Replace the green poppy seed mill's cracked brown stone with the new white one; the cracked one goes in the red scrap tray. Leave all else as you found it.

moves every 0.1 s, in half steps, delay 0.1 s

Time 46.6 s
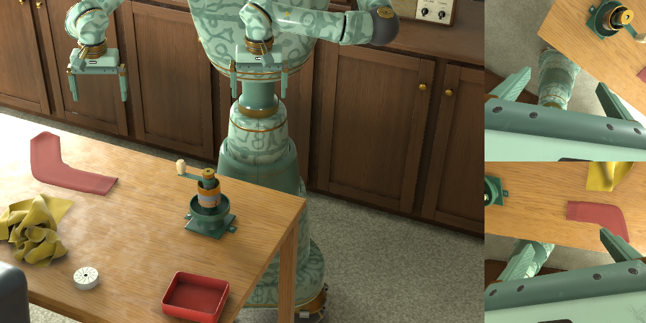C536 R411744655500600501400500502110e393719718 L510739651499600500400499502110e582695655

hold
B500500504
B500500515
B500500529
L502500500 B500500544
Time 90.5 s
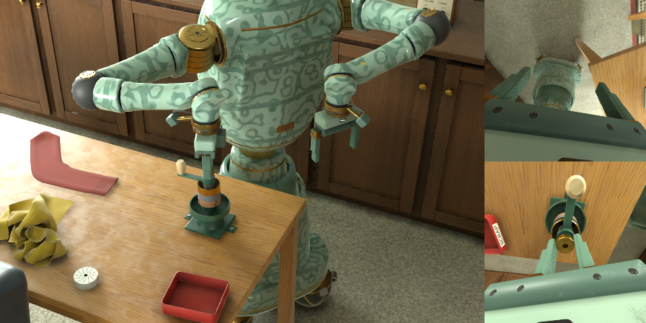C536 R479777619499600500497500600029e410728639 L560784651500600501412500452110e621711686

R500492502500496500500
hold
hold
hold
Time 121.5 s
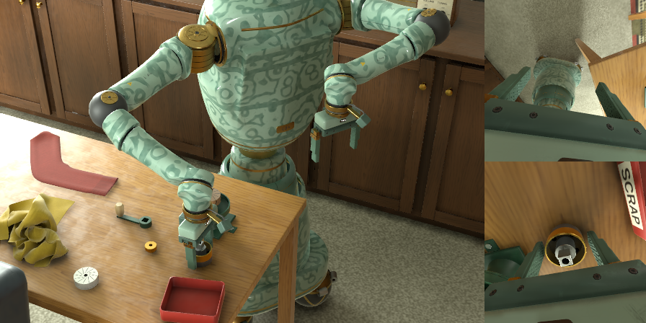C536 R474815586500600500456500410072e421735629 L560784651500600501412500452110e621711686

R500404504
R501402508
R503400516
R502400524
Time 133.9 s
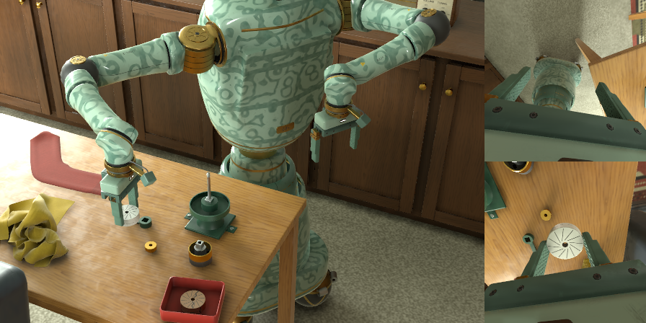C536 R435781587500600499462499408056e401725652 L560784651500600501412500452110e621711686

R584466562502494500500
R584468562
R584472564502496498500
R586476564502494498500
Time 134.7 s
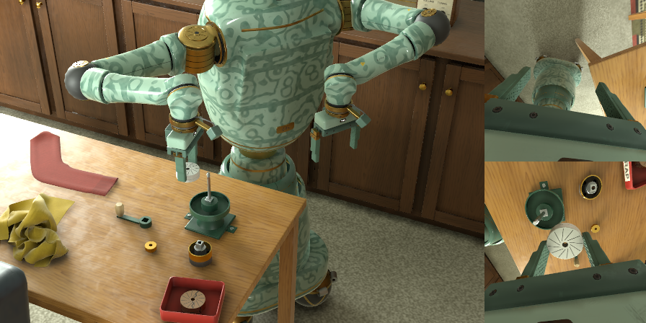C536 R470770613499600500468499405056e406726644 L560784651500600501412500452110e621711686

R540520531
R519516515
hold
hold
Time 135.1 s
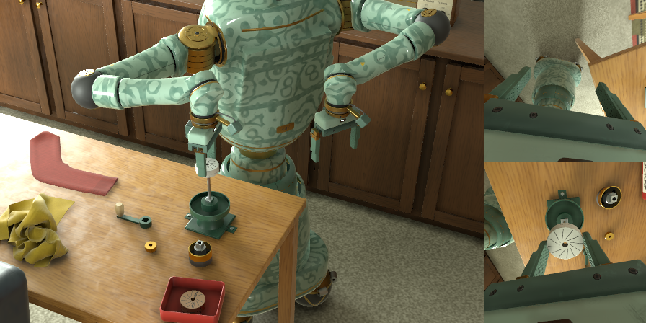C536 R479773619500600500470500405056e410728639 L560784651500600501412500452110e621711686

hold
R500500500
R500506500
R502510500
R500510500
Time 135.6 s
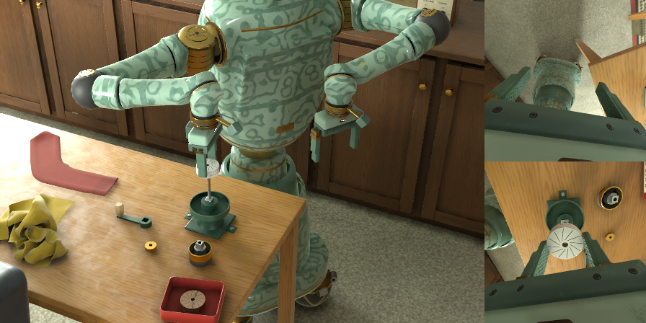C536 R479773619500600500470500405056e410728639 L560784651500600501412500452110e621711686

R500508500
R500508502
R500508502
R500510502
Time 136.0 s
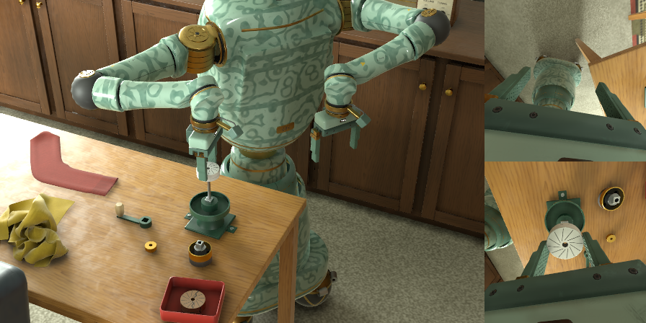C536 R479776619500600500470500405056e410728639 L560784651500600501412500452110e621711686

R500508500
hold
hold
hold
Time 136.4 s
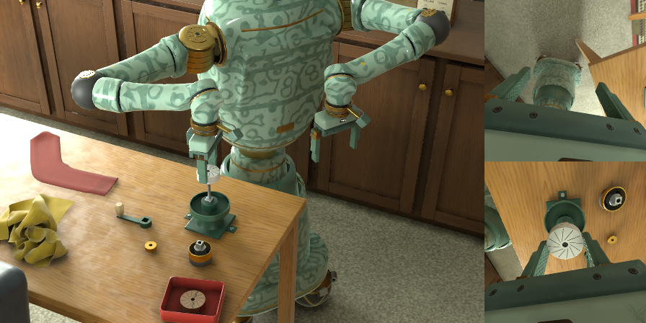C536 R479777619500600500470500405056e410728639 L560784651500600501412500452110e621711686

R500518502
R500538502
R500550502
R500552500
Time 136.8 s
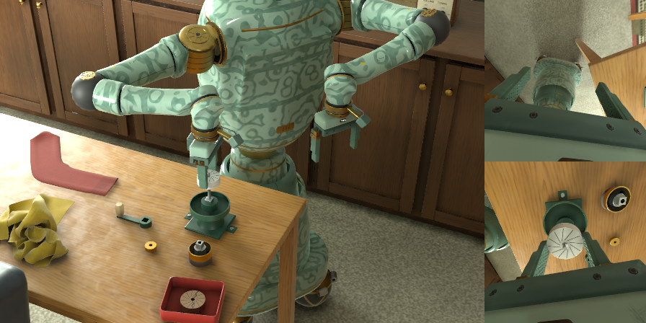C536 R479783619500600500470500405056e409729639 L560784651500600501412500452110e621711686

R500550500
R500542500
R500528502
R500514502
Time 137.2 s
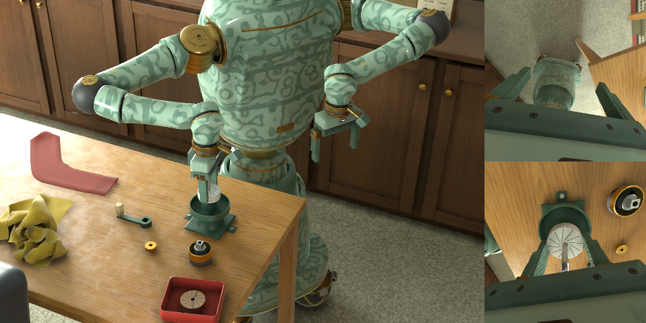C536 R479793619500600500470500405056e410731639 L560784651500600501412500452110e621711686

R500506502
R500506502
hold
hold
R500506502502502500500
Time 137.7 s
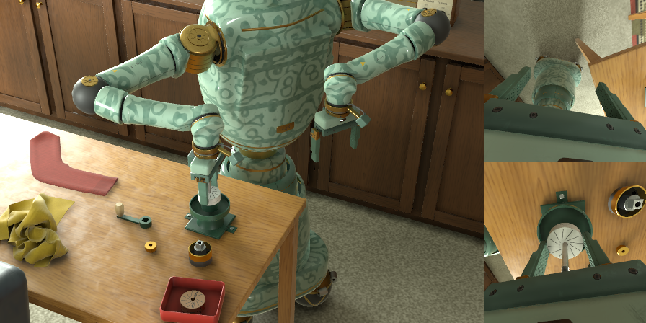C536 R479794619500600500470500405056e410732639 L560784651500600500412500452110e621711686

R500504502502514500500
R500502502500528500500
R500500500500534500500
R500500500500536500500
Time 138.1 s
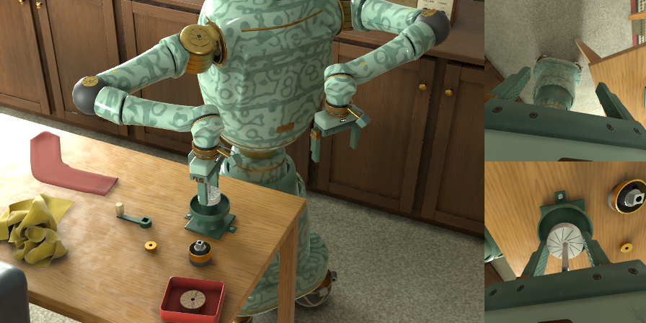C536 R479794619500600500461500408056e410732639 L560784651500600501412500452110e621711686

R500500500500536500500
R500500500500536500500
R500500500500536500500
R500500500498534500500
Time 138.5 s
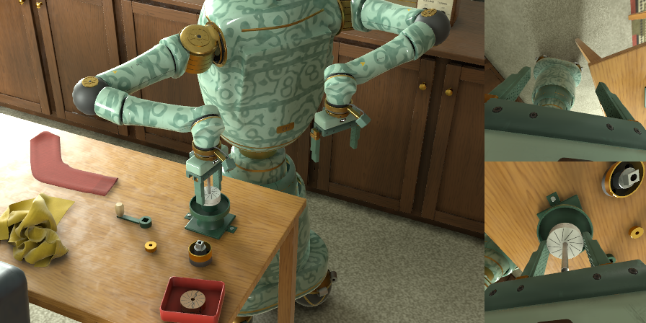C536 R479795619500600501438500421056e410732639 L560784651500600501412500452110e621711686

R500498502498522500500
hold
R500498500
hold
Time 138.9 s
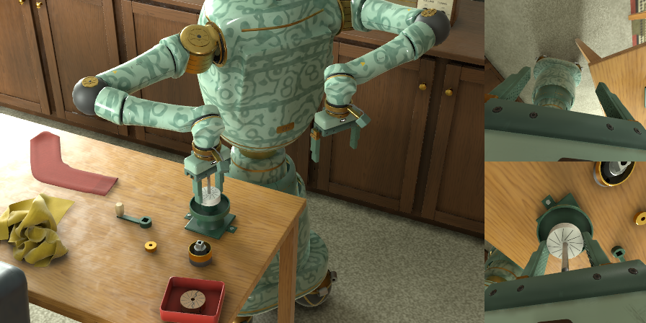C536 R479795619500600500426500433056e410732639 L560784651500600501412500452110e621711686

R500500500
R500504500
R500510500
hold
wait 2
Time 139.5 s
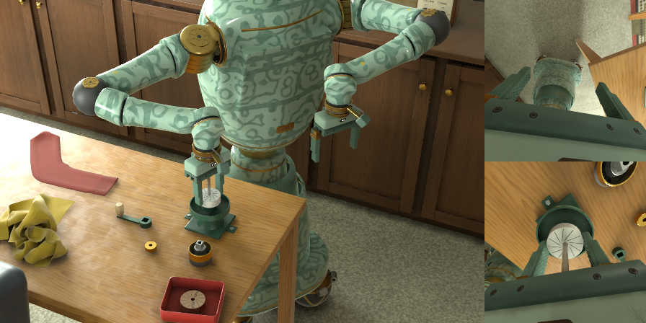C536 R479796619500600500426500433056e410732639 L560784651500600501412500452110e621711686

R500498500
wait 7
R500498500500500500516
hold
hold
R500500502
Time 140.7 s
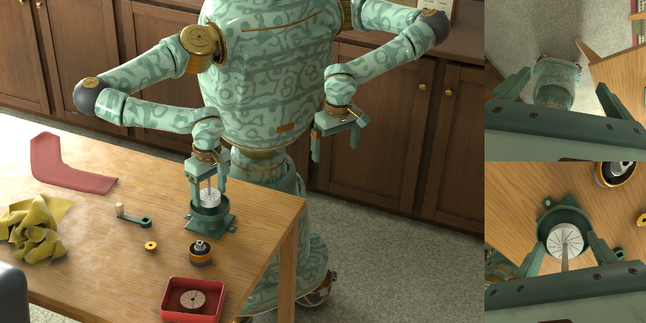C536 R479796619500600500426500433072e410732639 L560784651500600501412500452110e621711686

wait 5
R498500502
hold
hold
R500494502
R500476502
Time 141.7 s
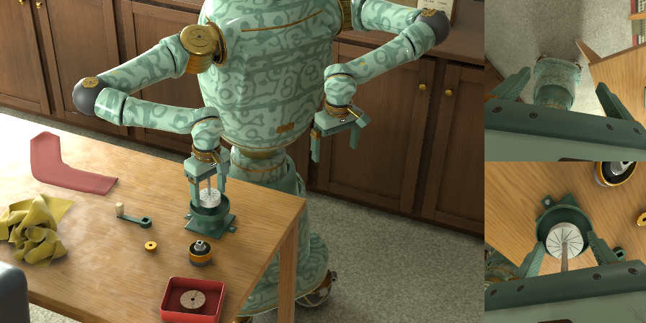C536 R479796619500600500426500433072e410732639 L560784651500600501412500452110e621711686

R500456500
R500436500
R500426502
R500422502
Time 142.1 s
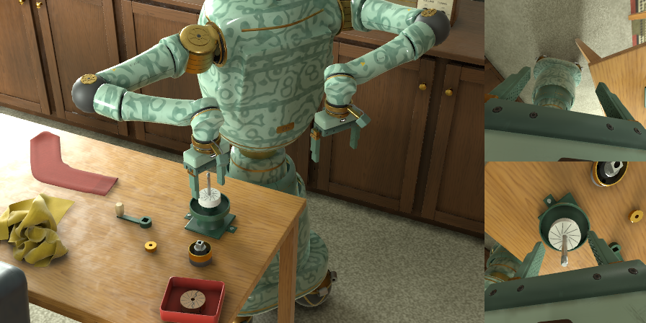C536 R479788619500600500426500433072e409730640 L560784651500600501412500452110e621711686

R500424498
R497438480500498500500
R495460460500494500500
R491492435502492500500
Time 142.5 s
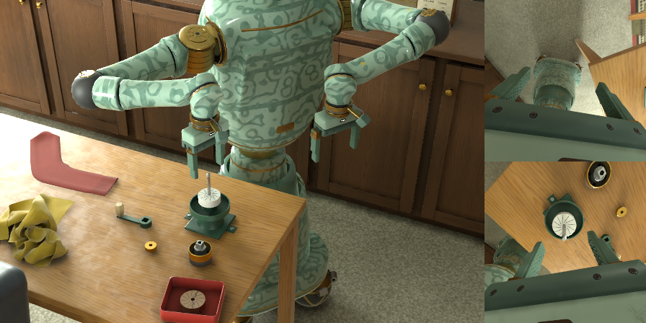C536 R479772618500600500427500432072e410728639 L560784651500600501412500452110e621711686

R488522419502490500503
R488546415500490500500
R488558419498490500500
R489570427498490500500
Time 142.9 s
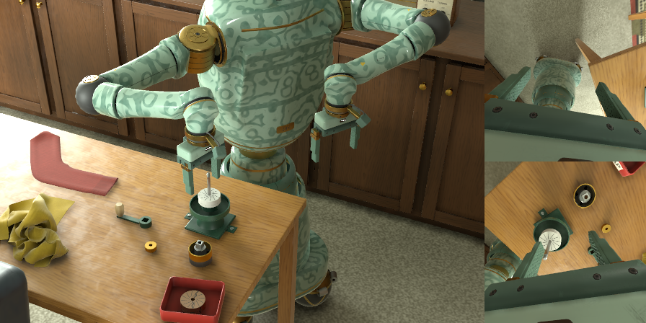C536 R476775602500600501431501427075e413730635 L560784651500600501412500452110e621711686

R491578435498490500500
R494584449498490500500
R495584464496490500500
R495570480496492500500
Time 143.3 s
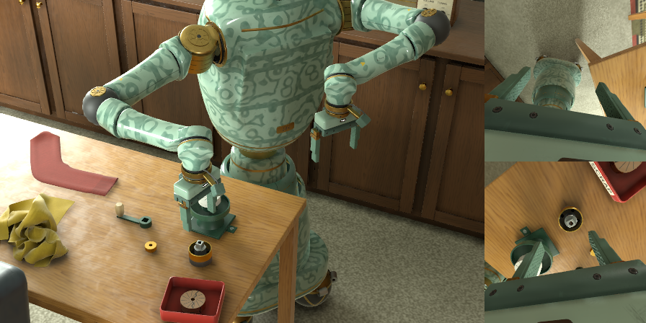C536 R475791589500600502437502422075e417736632 L560784651500600500412500452110e621711686

R499548492
R500524498498498502500
R500508500
hold
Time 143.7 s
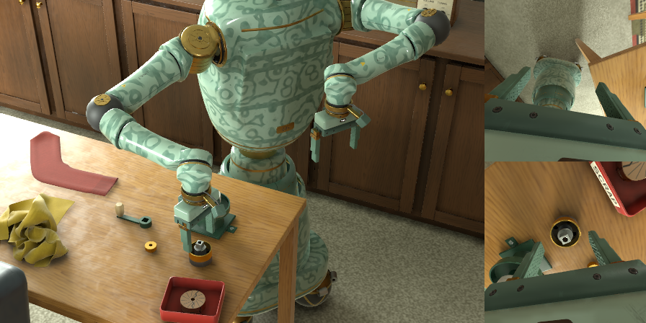C536 R474802586500600500440500420075e418740632 L560784651500600501412500452110e621711686

hold
R500524502
R500550500500500498497
R500560500
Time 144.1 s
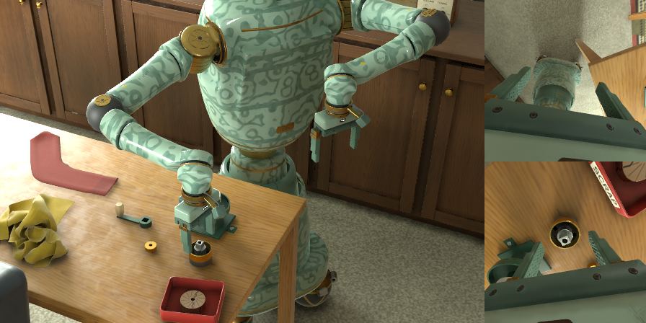C536 R474804586500600500440500420075e419740632 L560784651500600501412500452110e621711686

R500552500
R500530502
R500510502
hold
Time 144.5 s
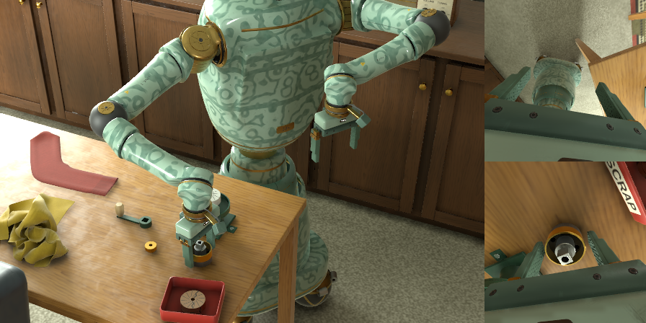C536 R474815586500600500440501420072e420744631 L560784651500600501412500452110e621711686

hold
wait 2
R500498500500500500472
hold
hold
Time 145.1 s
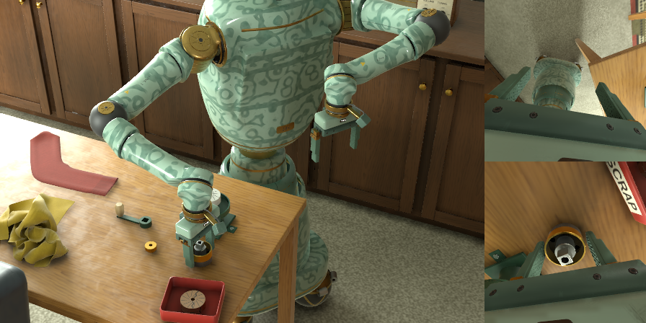C536 R474815586500600500440500420055e420744631 L560784651500600501412500452110e621711686

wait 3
R500486502
R500468502
R500434504
R501404510500502500500
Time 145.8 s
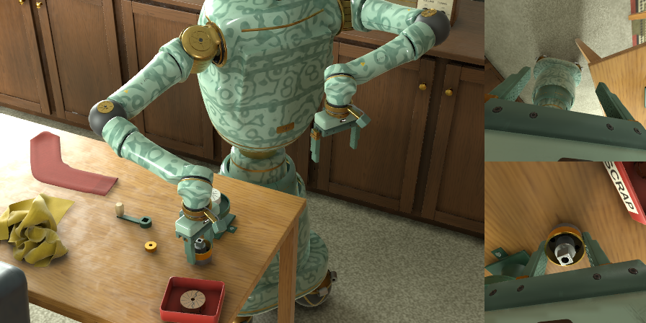C536 R474812586500600500440500420056e419743632 L560784651500600501412500452110e621711686

R503390520500504500500
R504390532
R507396545502504502500
R508402557502504502500
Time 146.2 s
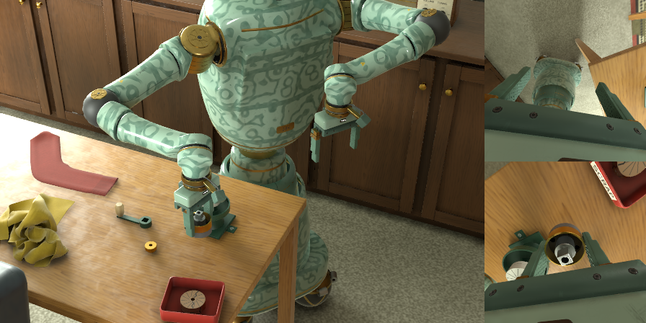C536 R475791590501600500439500421056e416736633 L560784651500600501412500452110e621711686

R511412571500504500500
R512424583
R513446595502504500500
R515472595
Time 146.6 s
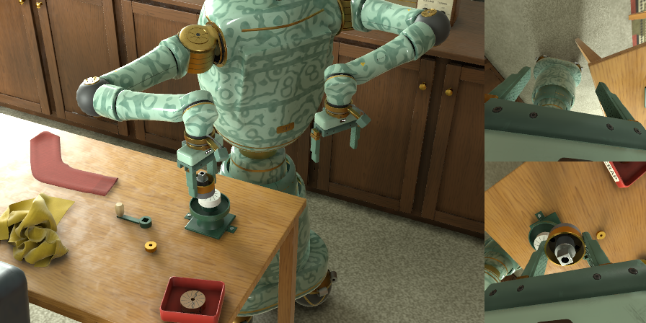C536 R477773604500600499437499422056e413730636 L560784651500600501412500452110e621711686

R511502573
R507522545502502500500
R503520520
hold
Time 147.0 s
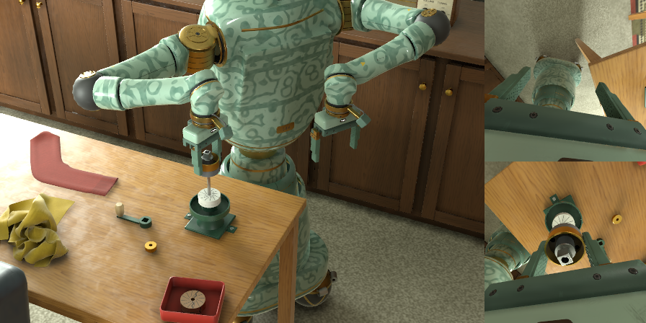C536 R479772619500600500435500424056e410728638 L560784651500600501412500452110e621711686

hold
R500498502
hold
R500502504
R498506504
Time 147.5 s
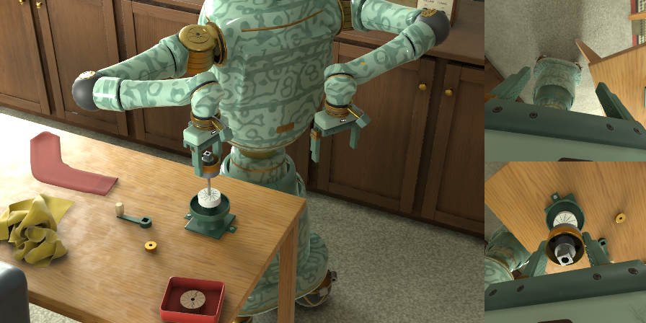C536 R479773619500600500435500424056e410728638 L560784651500600501412500452110e621711686

R498508504
R498506502
R500508502
R500510502
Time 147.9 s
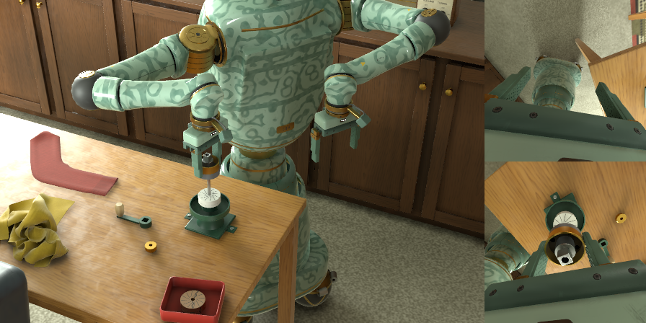C536 R479774620500600500435500424056e410728639 L560784651500600501412500452110e621711686

hold
hold
hold
R500528502
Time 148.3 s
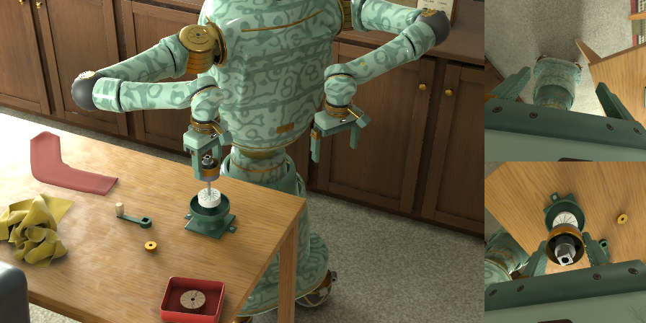C536 R479776620500600500435500424056e410729639 L560784651500600501412500452110e621711686

R500556502
R500570504
R500564502
R500542504
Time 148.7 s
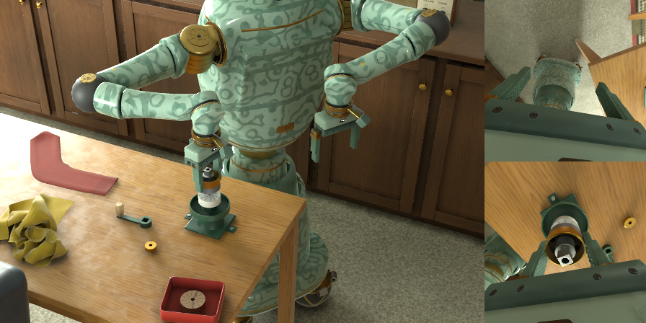C536 R479787619500600500435500424056e410730639 L560784651500600501412500452110e621711686

R500520504
hold
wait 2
R500498502
hold
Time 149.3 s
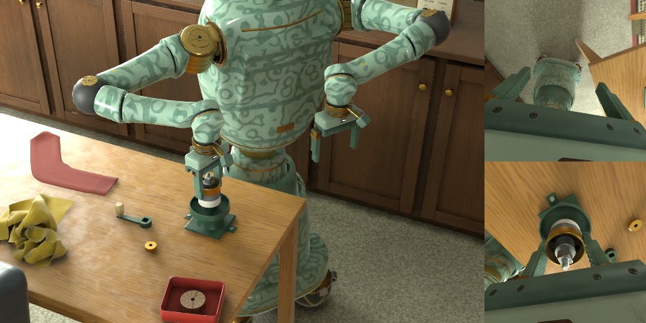C536 R479791620500600500435500424056e410732639 L560784651500600501412500452110e621711686

hold
hold
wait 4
R500498502500500500516
hold
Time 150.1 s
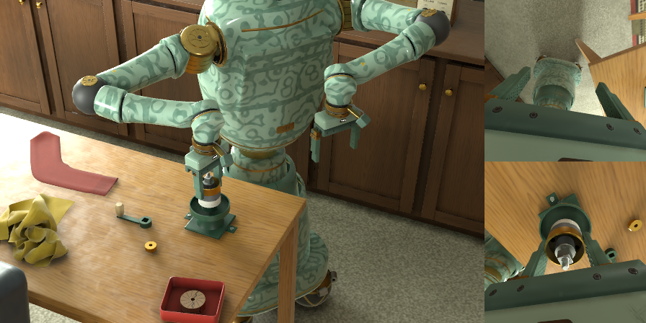C536 R479791620500600500435500424056e410732639 L560784651500600501412500452110e621711686

hold
hold
R500500500
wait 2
R500494500
R500470502
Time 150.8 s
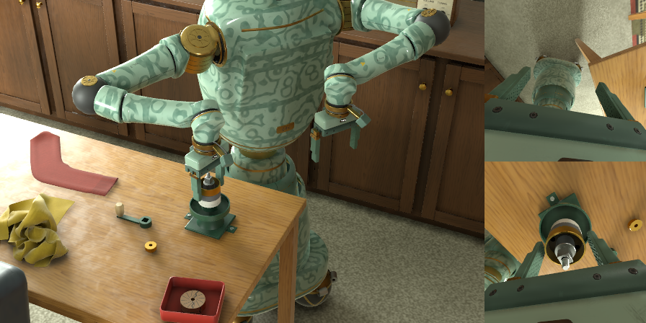C536 R479791620500600500435500424072e410732639 L560784651500600501412500452110e621711686

R500442502
R498422502
R494416502500500500496
R474430500500496500500
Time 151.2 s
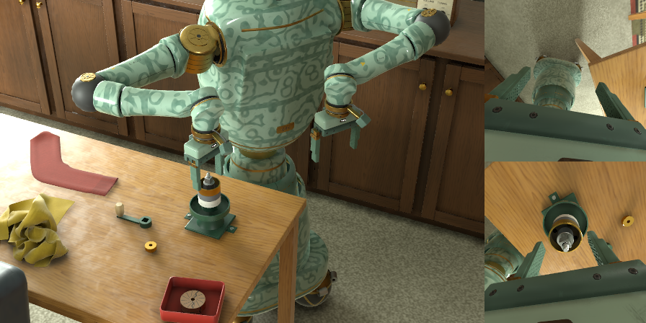C536 R479781620500600500435500424072e409730640 L560784651500600501412500452110e621711686

R448456498500492500494
R418492498500488500500
R402524497500486500495
R398548497500486500500e457468597
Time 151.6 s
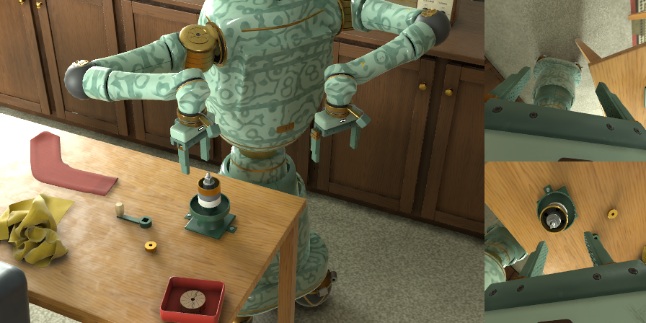C536 R469771619500600500439500421062e403724649 L560784651500600501412500452110e621711686

R404560497500486502494e466482586
R412572498500486502500
R422580498500486500500
R436590497500486500500
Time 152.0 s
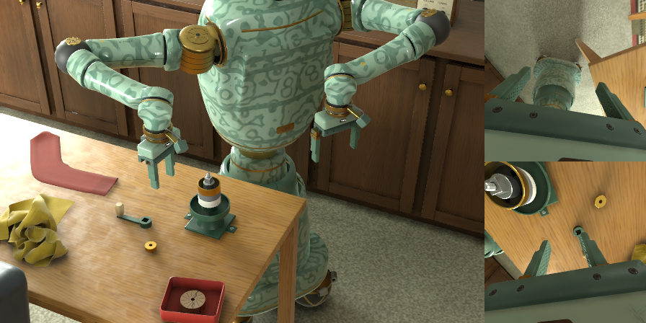C536 R449784619500600500447500415051e396719667 L560784651500600501412500452110e621711686

R452592499498486502500
R472576500498488502500e498512498
R488554501e501514492
R496528500500496500500
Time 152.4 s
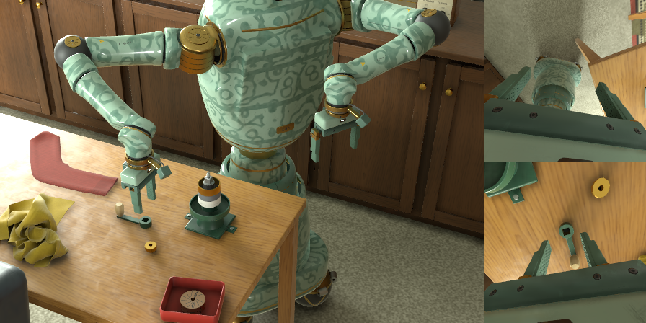C536 R438802618500600500456500410051e395720670 L560784651500600501412500452110e621711686

R500510500500498500500
R502498500
hold
R500502502500500500497
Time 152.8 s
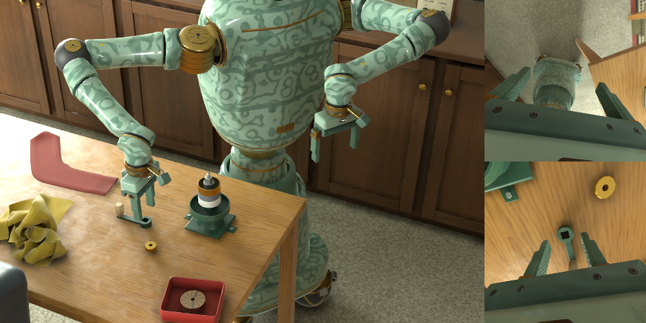C536 R438806618500600500457500410051e395721669 L560784651500600501412500452110e621711686

R500520500
R500538500
R500546500500498500500
R500542500
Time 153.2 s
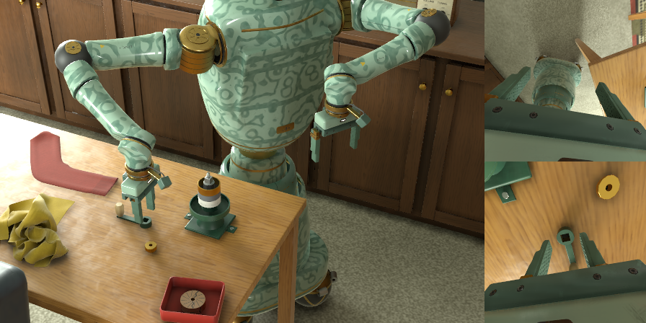C536 R437810618500600500457500410048e395722667 L560784651500600501412500452110e621711686

R500524500
R500508502
hold
hold
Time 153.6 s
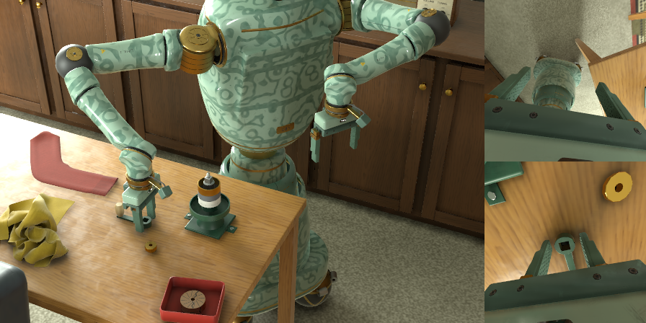C536 R437816618500600500458500409048e396723664 L560784651500600501412500452110e621711686

R500498500500500500471
hold
hold
hold
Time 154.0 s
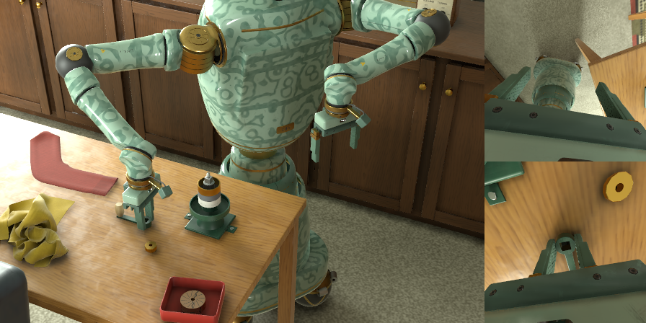C536 R437816618500600500458500409031e396723664 L560784651500600501412500452110e621711686

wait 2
R500484502
R502466502
R508434501e492492526
R518406501500502500500e494490526
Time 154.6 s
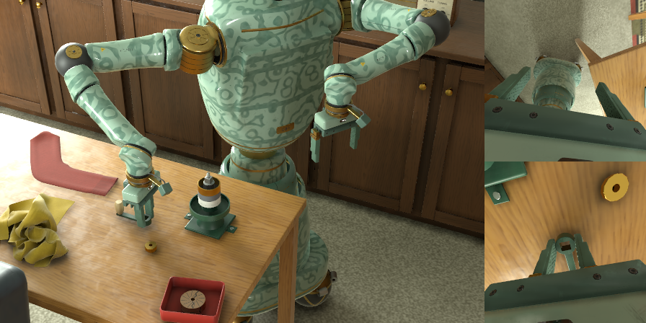C536 R438812618500600500458500409031e396722665 L560784651500600501412500452110e621711686

R536394503e497490514
R552398504e505494490
R566404503500502500500e510500471
R578412504
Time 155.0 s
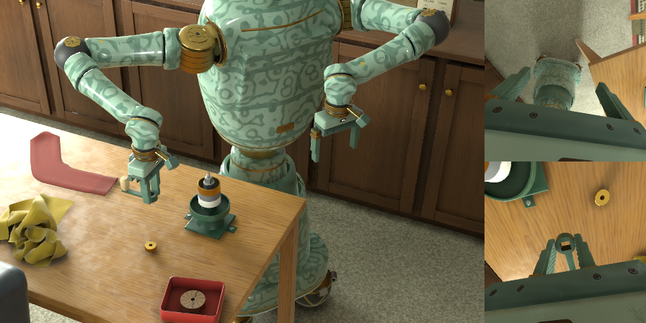C536 R445792618500600500457500410031e395720669 L560784651500600501412500452110e621711686

R588420504502502500500
R594430505502502500500
R600446505
R600464505
